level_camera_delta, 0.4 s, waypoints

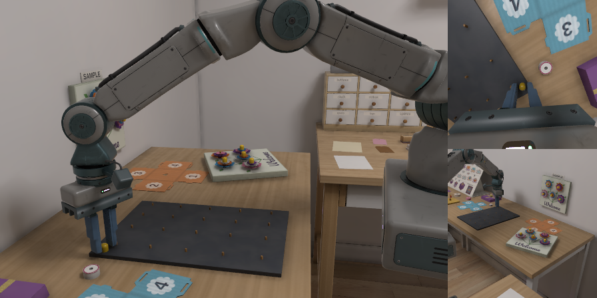R -225 349 607, -1 100 0, -62 0 -78, 21. Base. Camera 1175, -1 28 96, 100 2 0

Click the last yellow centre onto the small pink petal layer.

R500496500500500500479 B500500500
